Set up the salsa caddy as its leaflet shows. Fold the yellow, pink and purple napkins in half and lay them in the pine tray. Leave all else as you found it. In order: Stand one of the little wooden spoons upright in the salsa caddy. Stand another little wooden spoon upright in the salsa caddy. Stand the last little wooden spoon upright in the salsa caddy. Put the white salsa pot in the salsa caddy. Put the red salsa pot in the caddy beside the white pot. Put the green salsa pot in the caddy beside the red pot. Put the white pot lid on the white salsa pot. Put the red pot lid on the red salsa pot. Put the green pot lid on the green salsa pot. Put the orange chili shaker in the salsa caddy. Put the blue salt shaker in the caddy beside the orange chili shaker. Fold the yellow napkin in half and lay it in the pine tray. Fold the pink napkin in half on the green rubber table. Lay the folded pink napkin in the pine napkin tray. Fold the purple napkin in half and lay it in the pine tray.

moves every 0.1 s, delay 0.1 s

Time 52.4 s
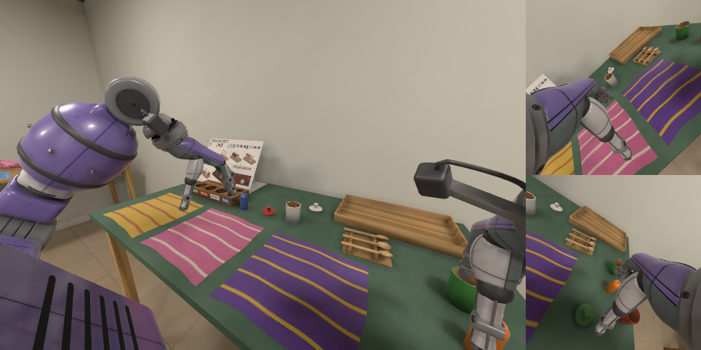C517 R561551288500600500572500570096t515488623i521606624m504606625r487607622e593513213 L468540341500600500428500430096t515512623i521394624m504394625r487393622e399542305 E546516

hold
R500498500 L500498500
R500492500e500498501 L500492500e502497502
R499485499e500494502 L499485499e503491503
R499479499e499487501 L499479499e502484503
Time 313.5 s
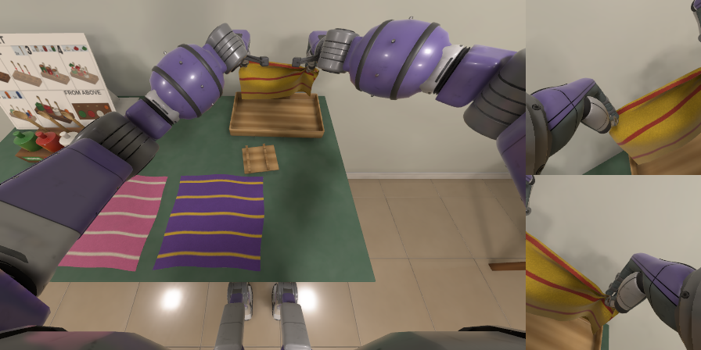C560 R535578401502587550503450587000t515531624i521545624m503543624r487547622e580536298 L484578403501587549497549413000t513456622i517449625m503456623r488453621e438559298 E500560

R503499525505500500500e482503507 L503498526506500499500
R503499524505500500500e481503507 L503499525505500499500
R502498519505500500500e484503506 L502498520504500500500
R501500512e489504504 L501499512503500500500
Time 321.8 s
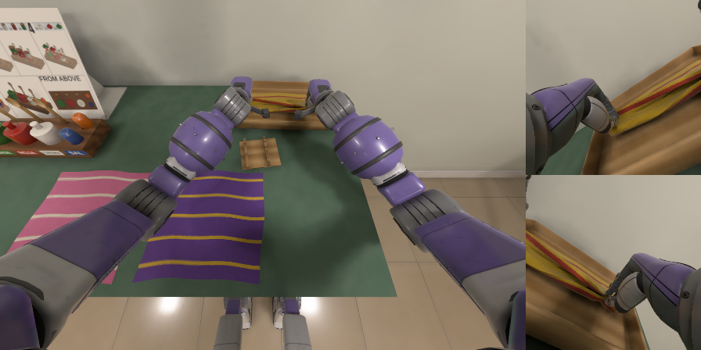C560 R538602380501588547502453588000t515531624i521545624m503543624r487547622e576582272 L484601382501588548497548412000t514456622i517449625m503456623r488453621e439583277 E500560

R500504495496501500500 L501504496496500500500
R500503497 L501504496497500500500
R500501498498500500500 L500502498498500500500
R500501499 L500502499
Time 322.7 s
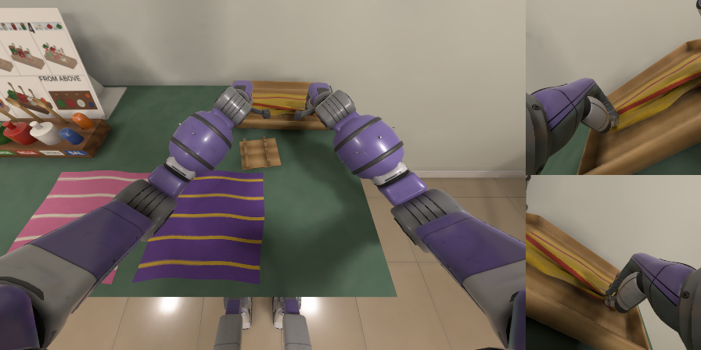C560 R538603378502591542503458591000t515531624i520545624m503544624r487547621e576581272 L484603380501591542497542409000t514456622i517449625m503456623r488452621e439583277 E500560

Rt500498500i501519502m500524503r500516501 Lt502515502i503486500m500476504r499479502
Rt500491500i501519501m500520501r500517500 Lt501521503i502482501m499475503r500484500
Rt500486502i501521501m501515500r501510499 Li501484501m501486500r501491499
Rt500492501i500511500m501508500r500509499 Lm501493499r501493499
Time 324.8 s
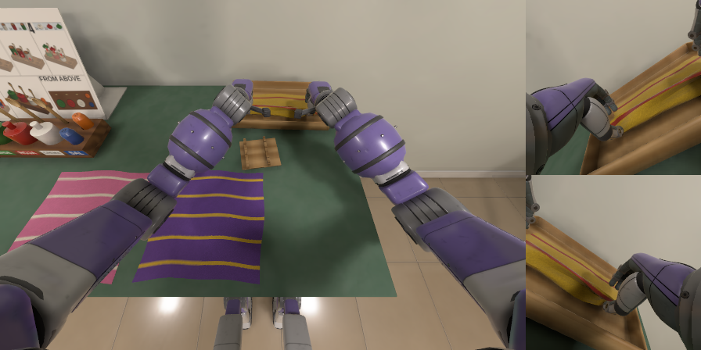C560 R538602377501591541503459591033t515523624i521570625m504571626r487571622e576581272 L485602379501591541497541409033t515477624i521430625m504429625r488429622e439583278 E500560

R500491499498500500500 L500492498498500500500
R500491498498500500500 L500491499
R500492498 L500491499498500501500
R500493499499500500500 L500494499
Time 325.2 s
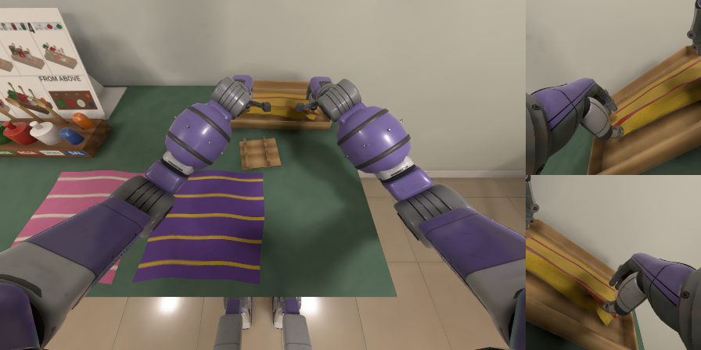C560 R538598376501592538503461592033t515523624i521570625m504571626r487571622e577579274 L485598378501592539497539408033t515477624i521430625m504429625r488429622e438581279 E500560

R500495499 L500496499499500500500
R499498500499500500500
R499500500
hold
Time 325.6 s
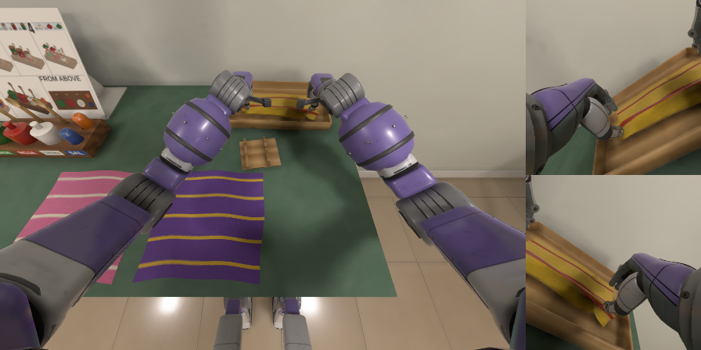C560 R538596376501593538503462593033t515523624i521570625m504571626r487571622e577579274 L485596378501593537497537407033t515477624i521430625m504429625r488429622e438581280 E500560

hold
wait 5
R500500503499500500500t500505500i500495500m500494500r500495500 L500500503499500500500t500494500i500504500m500505500r500506500
R500500506498500500500t500511500i500489500m500489500r500489500 L501500506498500500500t500489500i500509500m500511500r500511500
R499501510497500500500t500503500i500497500m500499500r500493500 L501500510496500500500t500489500i500511500m500511500r500511500
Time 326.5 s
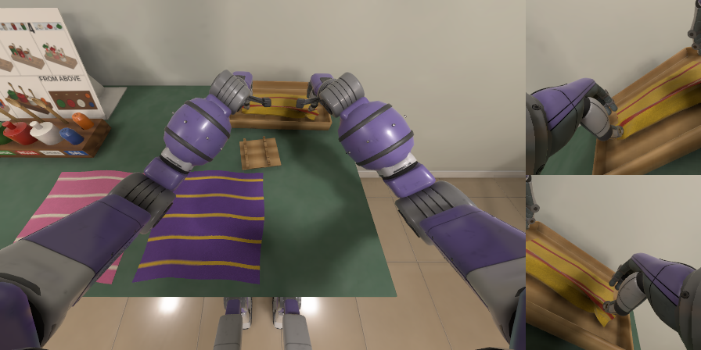C560 R537596377501593536503464593027t515525624i521567626m504568626r487568622e576578276 L485596379501593536497536407027t515474624i521432625m504432626r488432622e439580281 E500560

R499501512496500500500t501512497i500494498m500497498r500494500e496490513 L501501512495500500500t500496499i500501500m500501499r500505500
R500501513495500500500t500503500i500496500m500495500r500497500 L500501513495500500500t501487496i500506498m500503498r500503500
R500500513495500501500i500496500m500495500r500497500 L500501512496500500500t500499500i500501500m500501500
R499500512495500501500t499500501m500496500 L501500512496500500500t501493498i500506499m500505500
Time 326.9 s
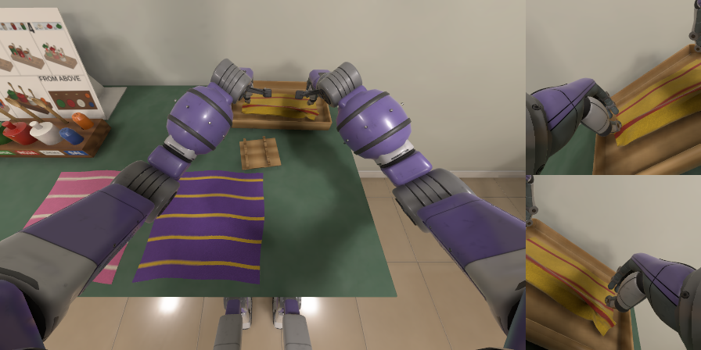C560 R537597382501595530503470595011t516534624i521560625m504561625r487560622e574574281 L485597383501595530497530405007t515461622i521440624m504439624r488440622e442575286 E500560

R499500513496500500500t500506498i500497499m500498499 L501501513496500500500t502487495i500509497m500506498
R499502513496500500500t501516494i499491497m500495498 L501502513495500500500t500503502i500499501m500501501
R499504512495499500500t500502500i500499500m500499500 L501503512495500500500t499503501i500498501m500500501
R500505510496500500500t501505499i500498500m500499500 L500505511496500500500t499505502m500499501
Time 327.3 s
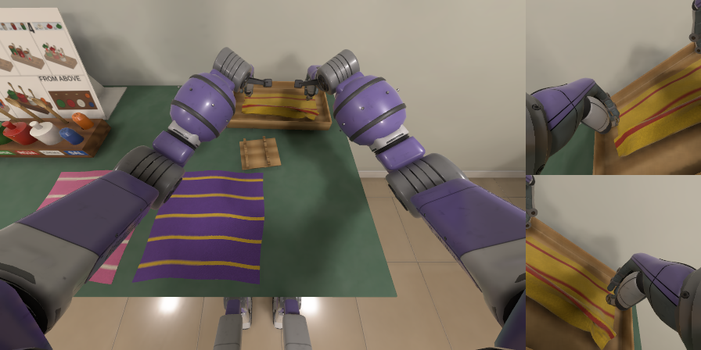C560 R537597386501597524503476597001t515540622i521556624m504558624r487559622e571571285 L485597388501597524497524403000t516456621i521444624m504444624r488441622e446571289 E500560

R499507508497500500500t501504499i500498499m500499500 L500508508497500500500t499505501i500499501m500499500
R500509507497500500500t500494502i500503501m500501501 L500509506498499500500i500499501
R500510506m500502501 L500510505498500500500t500503501
R500511502498500500500 L500511502498500500500
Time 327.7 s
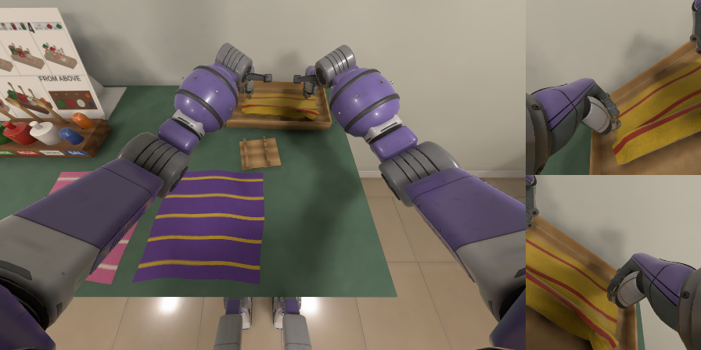C560 R537600390501598519503481598000t516542622i521555624m504556625r487559622e567568289 L485600392501598519497519402007t515464624i521441626m504442625r488441622e449567292 E500560

R500511499498500500500 L500511499497500500500
R499508495498500500500 L500508495
R500506491 L500505491
R500503488 L500503488
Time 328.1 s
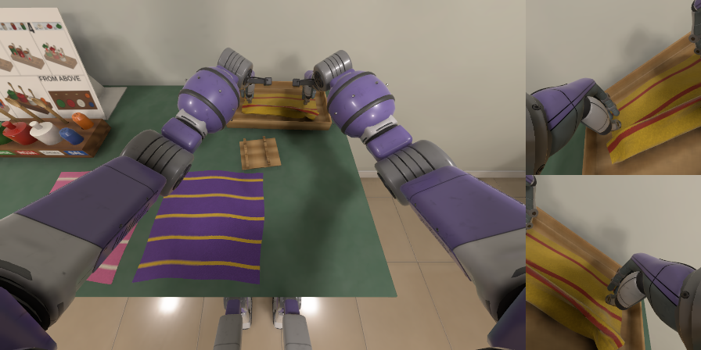C560 R536605389501599515503485599008t515535624i521558625m504559625r487559622e566569288 L485605391501599515497515401008t515465624i521441626m504442625r488441622e450568292 E500560

R500500488 L500501488
R501500488 L500500488499500501500
R501500488 L500500488
R500501488499500500500 L500501488e491506495
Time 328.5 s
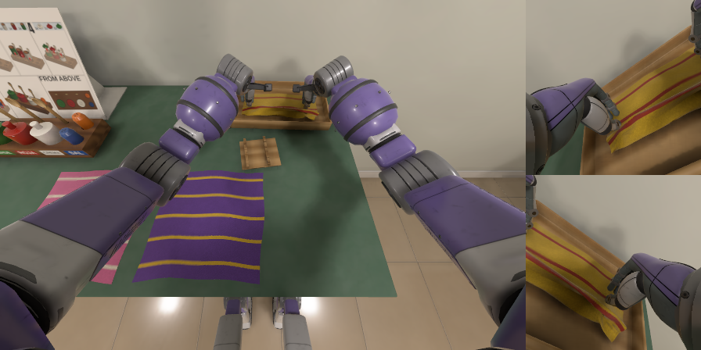C560 R537605384501599516503484599008t515535624i521558625m504559625r487559622e569572285 L485605385500599515497515401008t515465624i521441626m504442625r488441622e447572289 E500560

R500501488 L500501488
R500501488 L500501488
R500500489499500500500 L500501489499500500500
R500500491 L500500491
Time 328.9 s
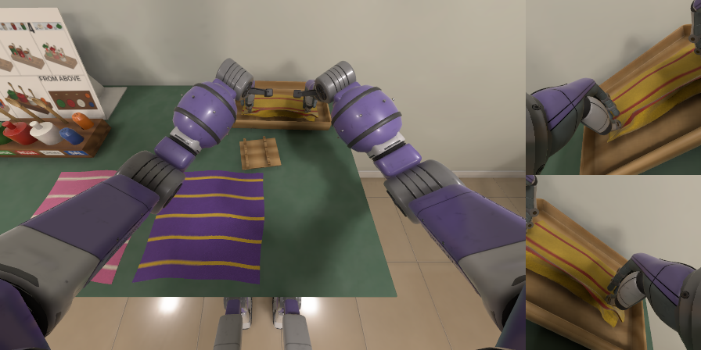C560 R537606379501599515503485599008t515535624i521558625m504559625r487559622e572574282 L485606380500599515497515401008t515465624i521441626m504442625r488441622e444575286 E500560

R500501494 L500500494
L500500497
R500500499
hold
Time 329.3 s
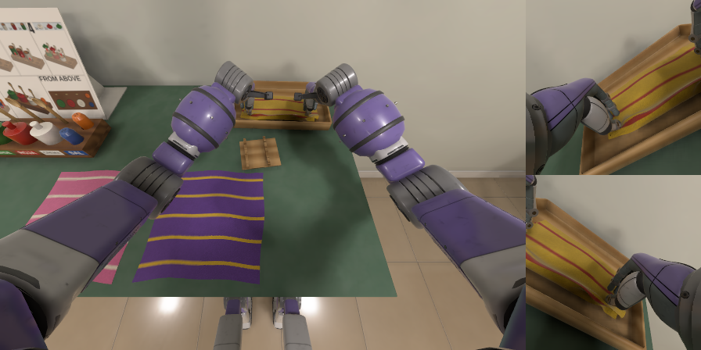C560 R537606376501599514503486599008t515535624i521558625m504559625r487559622e573575281 L485606378500599514497514401008t515465624i521441626m504442625r488441622e443576285 E500560

hold
hold
R500493500t500497500i500503500m500503500r500502500 L500492500t500503500i500498500m500497500r500497500
R500484499t500492500i500508500m500508500r500508500 L500483499t500508500i500492500m500492500r500492500
R500474498501500501500t500487500i500513500m500513500r500513500e507492504 L499474498501500499500t500513500i500487500m500487500r500488500
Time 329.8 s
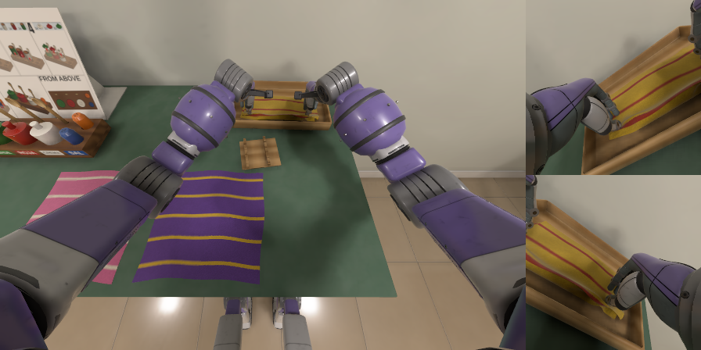C560 R537604376501599514503486599011t515534624i521560625m504560625r487560622e573575281 L486603378500599514497514401011t515466624i521440626m504440625r488440622e443575285 E500560

R500469495t500483500i500516500m500516500r501511500 L499470495t500517500i500484500m500484500r500484500
R498471488t500482500i500517500m500517500r501513500 L498471488t500518500i500483500m500483500e486492504
R495474481t500485500i500514500m500514500r500514500 L497475481t500515500i500485500m500485500r500485499e480494501
R494482476500499500500i500509500r500512500 L494483474500499500500i500491500m500491500e482501495
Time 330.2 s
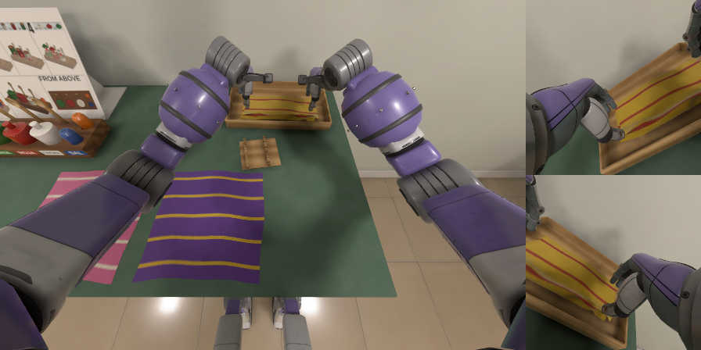C560 R536590371500599515503485599055t515512624i521582625m504582625r488579622e577571282 L485590373501599516497516401055t515488624i521418626m504418625r488420622e437572287 E500560

R493487472 L494488470r500493500
R492489470r500503500 L494489469r500498500
R492489469 L493490468
R492490469499499500500 L493490468499499500500
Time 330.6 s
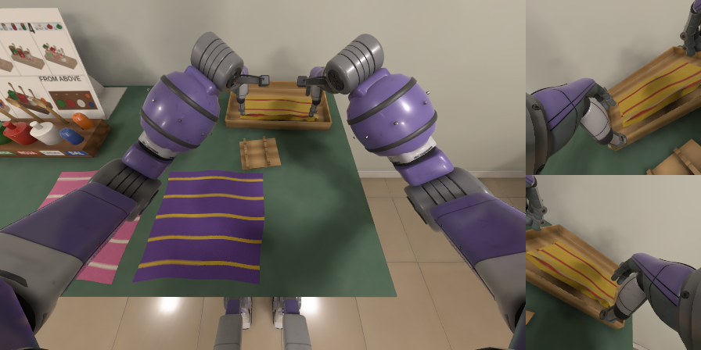C560 R533585360500599516502484599063t515508624i521586625m504586625r488586622e579573279 L482585361501599516498516401063t515492624i521414626m504414625r488414622e433575284 E500560

R492491470 L494491468
R492493469 L493493468
R491495468 L492495467498499501500
R491497468498499500500 L491497467
